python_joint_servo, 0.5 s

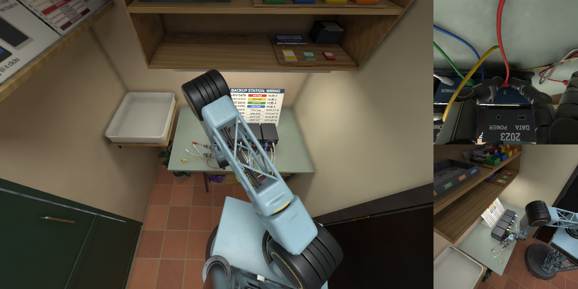R joints -52 61 -12 126 16 -44 -71, 579 347 44, 64 20 -74, -28 96 1, 9, tips 0 -17 174, 30 126 155, 0 16 177, -30 126 155. Torso joints 701. Base. Camera 7 223 1000, 53 16 -83, 28 -96 0
arm.servo_j([-0.905, 1.068, -0.202, 2.194, 0.276, -0.770, -1.246])
arm.gripper.move(0.009)
arm.move_thumb(0.000, -0.017, 0.174)
arm.move_index(0.030, 0.126, 0.155)
arm.move_middle(0.000, 0.016, 0.177)
arm.move_ring(-0.030, 0.126, 0.155)
torso.move(0.701)
base.move(0.000, 0.000, 0.000)

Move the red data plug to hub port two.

arm.servo_j([-0.898, 1.072, -0.207, 2.174, 0.268, -0.762, -1.247])
arm.gripper.move(0.000)
arm.move_thumb(0.000, 0.012, 0.159)
arm.move_index(0.030, 0.126, 0.156)
arm.move_middle(0.000, -0.027, 0.150)
